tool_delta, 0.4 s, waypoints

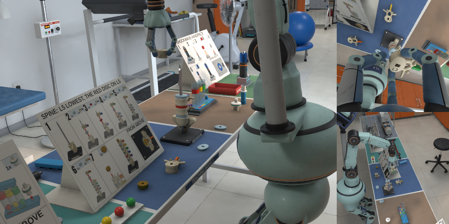R -44 259 1417, 2 100 4, 57 -4 82, 41, tips 0 -24 144, 28 11 146, -29 13 146. Base. Camera 590, -2 32 95, 100 5 0

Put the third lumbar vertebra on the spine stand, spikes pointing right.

R442526518499499498485t500500500i489499497m511497497 B500500500
